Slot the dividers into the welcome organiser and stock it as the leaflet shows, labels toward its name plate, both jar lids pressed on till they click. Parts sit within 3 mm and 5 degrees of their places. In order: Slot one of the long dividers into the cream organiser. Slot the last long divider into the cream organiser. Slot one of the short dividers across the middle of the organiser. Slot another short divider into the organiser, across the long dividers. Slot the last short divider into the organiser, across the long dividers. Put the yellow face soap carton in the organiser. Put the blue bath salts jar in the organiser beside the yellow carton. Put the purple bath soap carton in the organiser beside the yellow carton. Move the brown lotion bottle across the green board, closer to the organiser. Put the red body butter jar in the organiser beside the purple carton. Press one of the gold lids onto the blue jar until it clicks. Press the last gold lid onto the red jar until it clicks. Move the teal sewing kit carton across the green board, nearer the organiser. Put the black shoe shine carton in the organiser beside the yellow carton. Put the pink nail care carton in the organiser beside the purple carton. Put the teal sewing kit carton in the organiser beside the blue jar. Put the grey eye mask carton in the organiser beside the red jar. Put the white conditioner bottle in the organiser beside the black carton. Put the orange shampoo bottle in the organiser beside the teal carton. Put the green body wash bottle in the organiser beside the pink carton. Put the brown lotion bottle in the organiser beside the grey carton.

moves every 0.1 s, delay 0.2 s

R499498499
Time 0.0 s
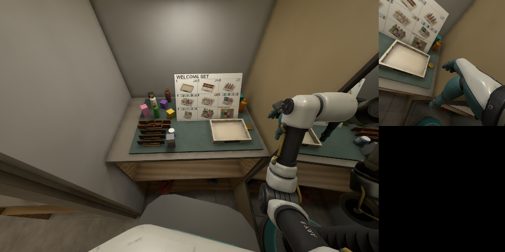C549 R593605338500600500519500598096t515488623i521606624m504606625r487607622l472604602e574620270

hold
Ri501500500r500489501l500498501
Ri502500500m501500500r500458494l502476507
Ri502500500m502500500r502437467l506446496
Rm502500500r503451448l507440468
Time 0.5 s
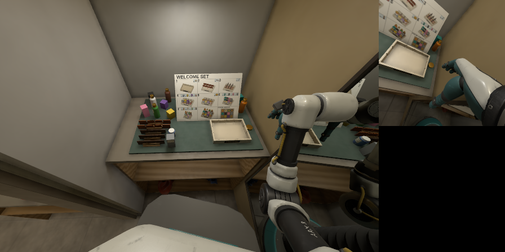C549 R593605338500600500519500598096t515488623i522605624m504606625r487598622l472602604e574620270

Rl505463455
Rl501490466
Rl500500486
Rt500501500i500499500m500499500r500501495l500501494
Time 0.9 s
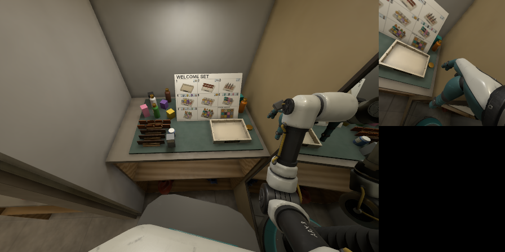C549 R593605338500600500519500598096t515488623i523606624m506606625r490540572l479537569e574620270

R495501506t500512501i500485501m500488500
R490506515500500499500
R484511526t500514501i501488500m500488500r500500499
R480514535500499498500t500512500i501489500m500488500
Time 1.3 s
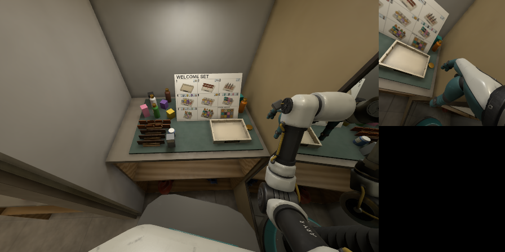C549 R592606341500600500519500598082t515497624i523593625m506597625r490541566l479539560e570619273

R478516541t500513500i500488500m500488500
R478517543t500512500i500488500m500488500
R479517544t500511500i500488500m500488500
R480517544t500510500i500488500m500488500
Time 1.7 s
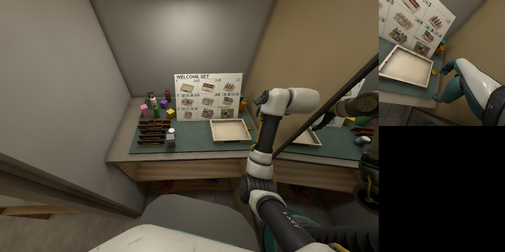C549 R585612354501600499518500598056t515511624i524580625m506584625r490540566l479539560e559618278

R482516545501501500500t500509500i500489500m500488500
R486515545501502501500t500510500i500495500m500495500
R493510537501503503500t500503500i500497500m500494500
R502504527502504504500t500504500
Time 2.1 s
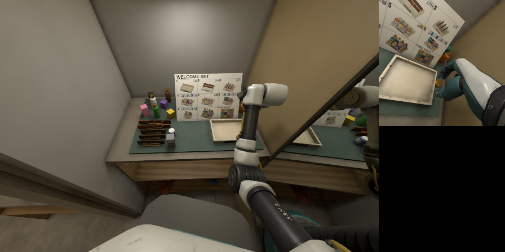C549 R578620374501600499519501598027t515525625i524565625m506568626r490540566l479539560e550610287

R507499516502504504500t500504499i499497499m500497499
Rt501515496i499492498m500494497r500500498l500501498
Rt500505499i500498499m500497499r500500499l500500499
Rt501509498i500496499m500495499r500500498l501500498
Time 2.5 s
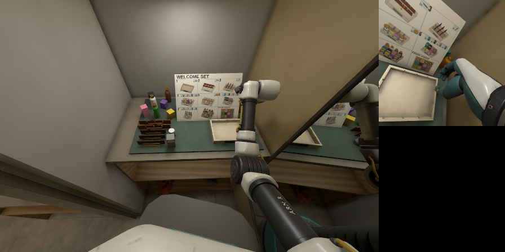C549 R578622382496600500523501597019t515529624i523563625m506564625r490540566l479539560e552606290

Rt499493502i501505501m500503502r500500501l501500501
hold
Ri500504501
R499498499
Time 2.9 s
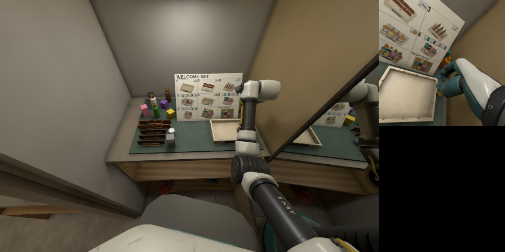C549 R578622382496600500523501597016t515532624i524563625m506563625r490540565l479539559e552606290

R498497499
hold
hold
hold
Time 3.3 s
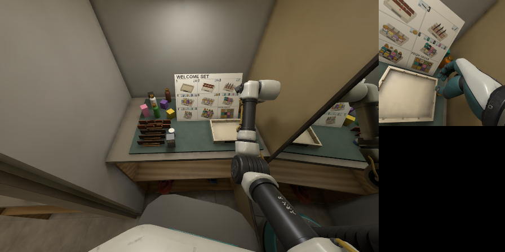C549 R578621382496600500523501597020t515529624i523564625m506564625r490540566l479539559e552606290

R499498499 B500500501
B499501506
B499502515
B498502526
B496503536
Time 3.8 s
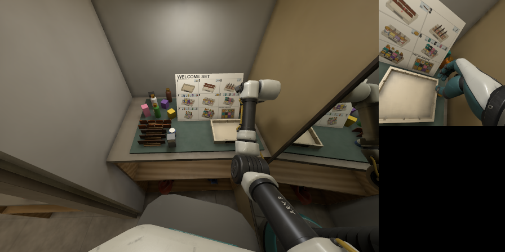C549 R578621382496600500523501597020t515529624i523564625m506564625r490540566l479539559e552606290

B495505545
B495506554
B494506562
B493507568
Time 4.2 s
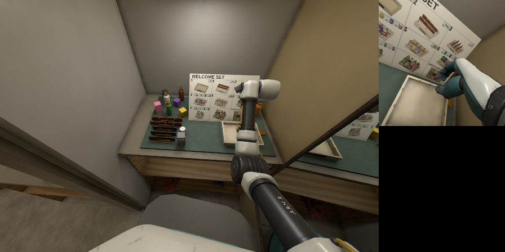C549 R578621382496600501523500597020t515529624i523564625m506564625r490540566l479539559e553606290

B493507572
B492507578
B492508579
B492508581
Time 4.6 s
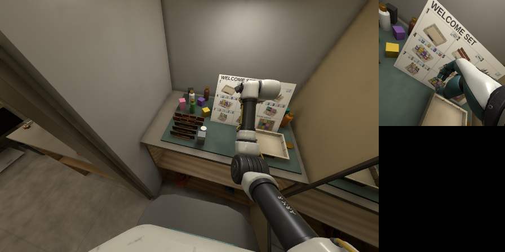C549 R578621382496600500523501597020t515529624i523564625m506564625r490540566l479539559e552606290

B492508582
B492508579
B492508577
B493507573
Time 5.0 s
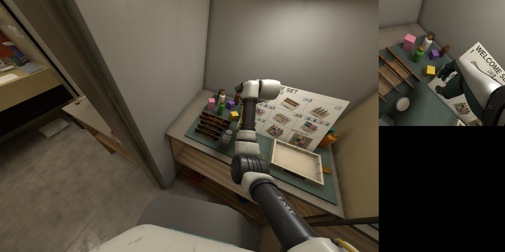C549 R578621382496600500523501597020t515529624i523564625m506564625r490540566l479539559e554606289

B493506567
B494506560
B495505553
B496504544
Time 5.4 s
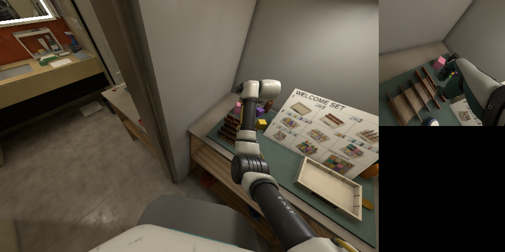C549 R578621382496600500523501597020t515529624i523564625m506564625r490540566l479539559e552606290

B497503534
B498503524
B499502513
hold
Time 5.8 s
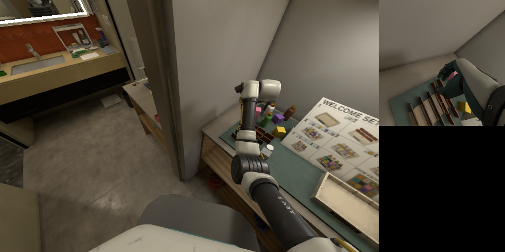C549 R578621382496600500523501597020t515529624i523564625m506564625r490540566l479539559e552606290

hold
hold
R508502496499505499500
R518507493498511499500
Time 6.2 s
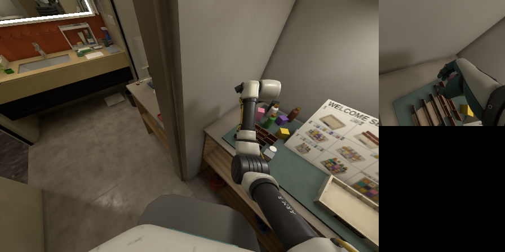C549 R578621382496600500523501597020t515529624i523564625m506564625r490540566l479539559e552606290

R528513490498517498500
R534517488498521498500
R535520487499523498500
R532522487499524498500
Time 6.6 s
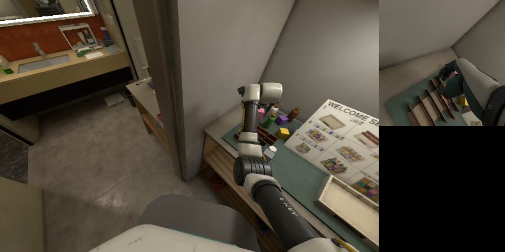C549 R587625380497600499539502592020t515529624i523564625m506564625r490540566l479539559e554607289

R527522488500523498500
R522519489501522498500
R515516491501518498500
R509511493501513499500
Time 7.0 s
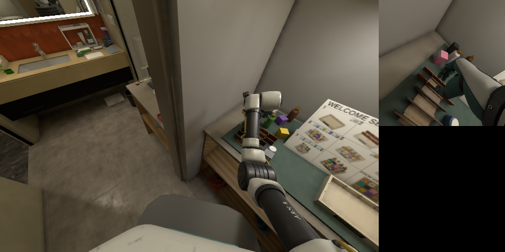C549 R599634375499600498566502575020t515529624i523564625m506564625r490540566l479539559e558610286

R504505496501507499500
hold
hold
hold
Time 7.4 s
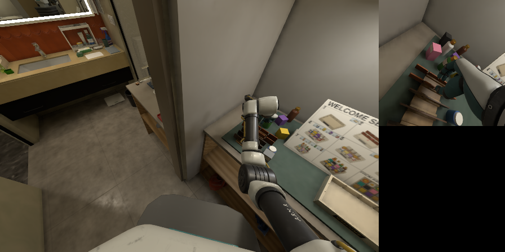C549 R604639373500600500577500563020t515529624i523564625m506564625r490540566l479539559e558612284

hold
hold
R497498499
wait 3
R499507500
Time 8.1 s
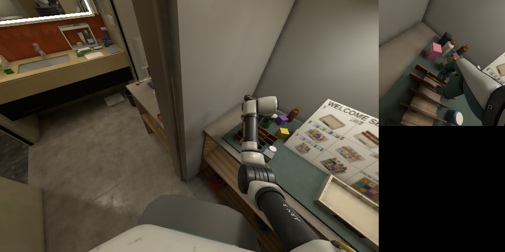C549 R603639373500600500577500564020t515529624i523564625m506564625r490540566l479539559e558612284

R499517500
R500523499
R500521499
R499518499
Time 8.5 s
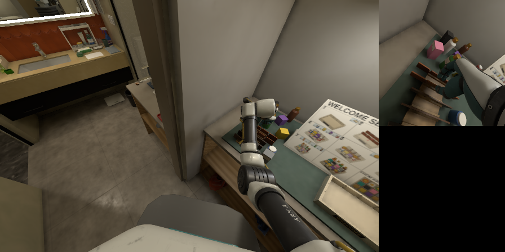C549 R603645373500600500577500564020t515529624i523564625m506564625r490540566l479539559e558613283

R499516499
R499513499
R499511499
R499506499
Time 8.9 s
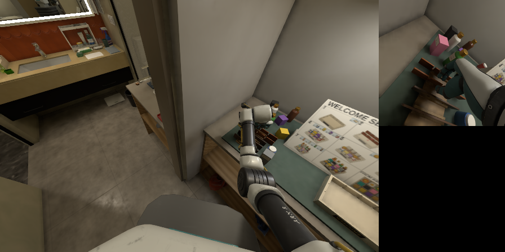C549 R603651373500600500577500564020t515529624i523564625m506564625r490540566l479539559e558614282

hold
hold
hold
Rt500505500i500496500m500495500
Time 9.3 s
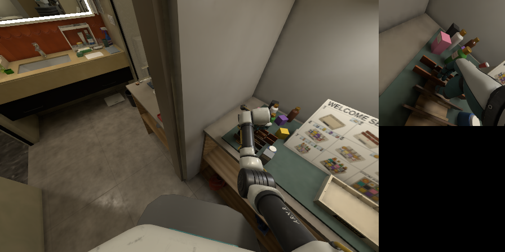C549 R603654373500600500577500564020t515529624i523564625m506564625r490540566l479539559e558615282

hold
Rt500505500i500496500m500494500
Rt500504500i500496500m500494500
Rt500504500i500496500m500494500
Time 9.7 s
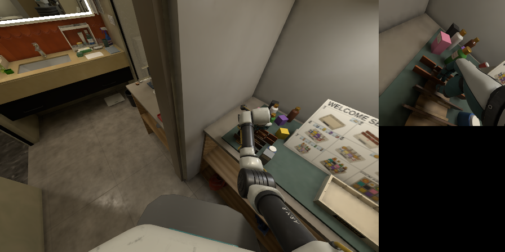C549 R603654373500600500577500564011t515534624i523560625m506559626r490540566l479539559e558615282

Rt500504500i500495500m500494500
Rt500504500i500495500m500495499
Rt500499500i500495500m500499499
Rt500502499i500499500m500497499
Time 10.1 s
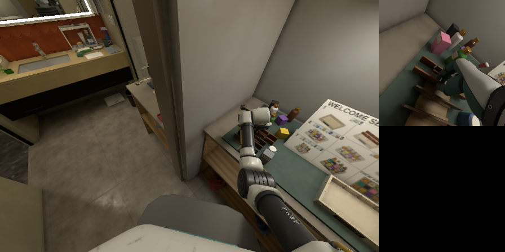C549 R603654373500600500577500564003t515537625i524555625m506554626r490540566l479539559e558615282

Rt501508498i499499499m500495498r500500499l500500499
Rt502514496i499496498m500493497r500500497l500500497
Rt502516495i499494498m499492496
Ri499494498r500500497l501500497
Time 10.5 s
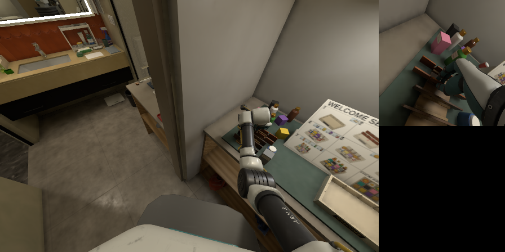C549 R603654373500600500577500564001t515538625i523554625m507553626r490541565l479539559e558615282

Rm499490495r500500497
Rl500501498
Rr500500497l500500498
hold
R498497499r500501497l500501498
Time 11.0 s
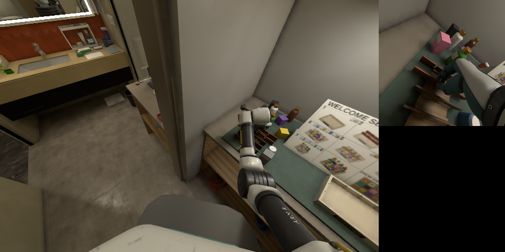C549 R603654373500600500577500564000t515539625i524553625m507553626r490540560l479540554e558615282

R498490499
R498481499
R499468499r499501498l500501499
R501461497500498500500
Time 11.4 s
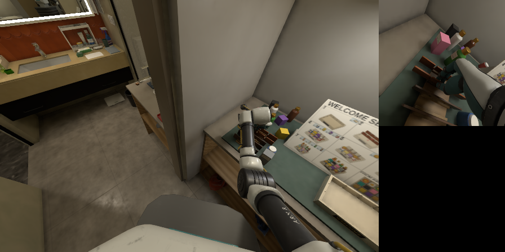C549 R603652373500600500577500564000t515539625i524553625m507553626r491541558l479541552e558615282

R513460490500492500500
R525467481500486501500
R529481478499484501500
R524492480499486501500
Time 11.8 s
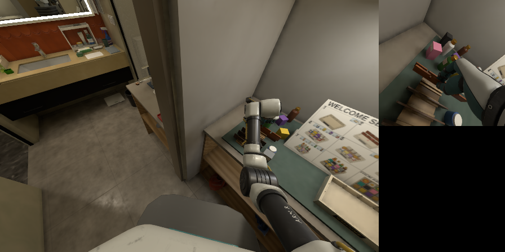C549 R607638371500600500573500569000t515539625i524553625m507552626r490542556l478542551e560614282

R513497488
hold
hold
R498497500500500500500
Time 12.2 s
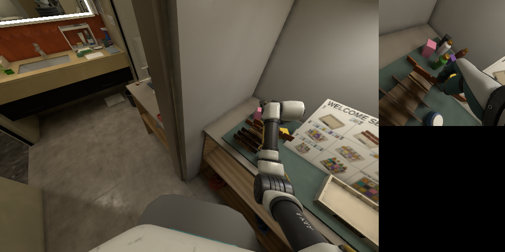C549 R614636365499600499561501579000t515539625i524553625m507552626r490542556l478542551e570616277

hold
R500498499
B500500497
B500500487
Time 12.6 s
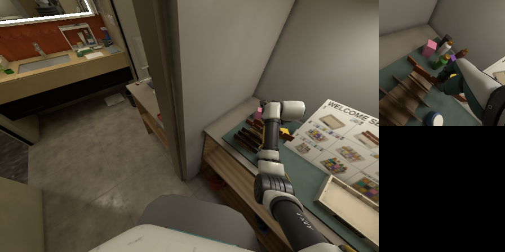C549 R614636365499600499561501579000t515539625i524553625m507552626r490542556l478542551e571616277

B500501472
B500501458
B499501445
B499502435
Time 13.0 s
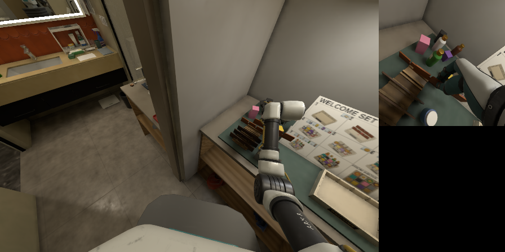C549 R614636364499600499561501579000t516539625i524553625m507552626r490542556l478542551e570616278

B499502430
B500502426
B500502426
B500502431
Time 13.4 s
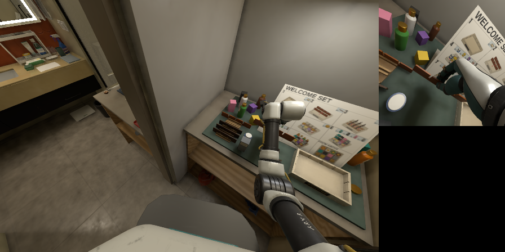C549 R614636364499600499561501579000t515539625i524553625m507552626r490542556l478542551e569616279

B499501438
B499501448
B500501461
B500500476
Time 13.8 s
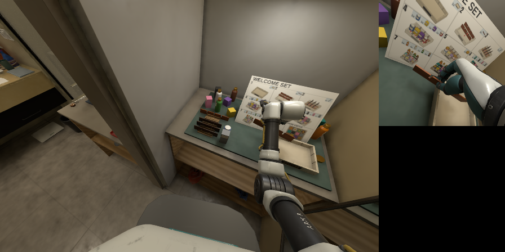C549 R614636365498600499561501579000t515539625i524553625m507552626r490542556l478542551e571616277

hold
hold
hold
hold
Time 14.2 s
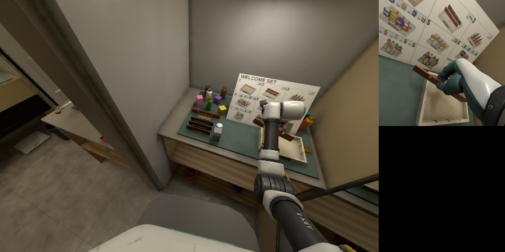C549 R614636365498600499561501579000t515539625i524553625m507552626r490542556l478542551e570616277

hold
Rt500515494m498492496r500501499l500500499
hold
hold
R501498498500499500500
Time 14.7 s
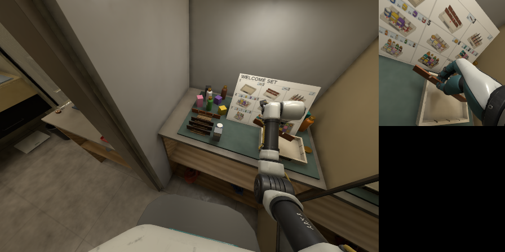C549 R614636365499600499561501579000t515539624i524553625m506553626r490542556l478542551e571616277

R510500494500495500500
R521503489500489500500
R533509483500484499500
R539513480500482499500
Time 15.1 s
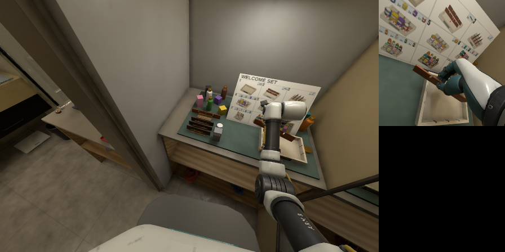C549 R617636363499600499558502581000t515539624i524553625m506553626r490543555l478542550e575616275

R532516484501485499500
R520516490501490500500
R506510496501496500500
hold
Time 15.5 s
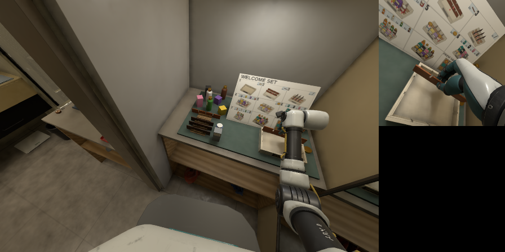C549 R630642357500600499539501592000t515539624i524553625m506553626r490543555l478542550e587616267

R498499500
hold
hold
R499498499501499499500
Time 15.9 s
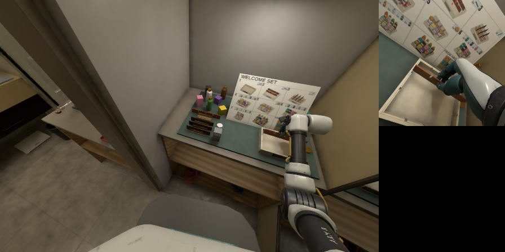C549 R632644357500600500537500593000t515539624i524553625m506553626r490543555l478542550e588616266

R499497499502498499500
R499497499503497499500
R500497499503497499500
R500498499502497499500
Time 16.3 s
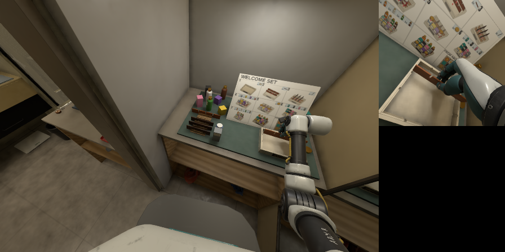C549 R632645357500600501536499593000t515539624i524553625m506553626r490543555l478542550e588616265

R499498499502497499500
hold
hold
hold
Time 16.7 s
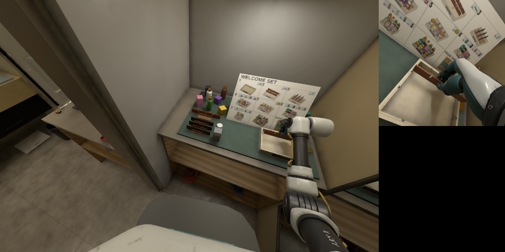C549 R632644357502600504532495595000t515539624i524553625m506553626r490543555l478542550e589617263

hold
hold
R500498499
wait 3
R499498499500500499500
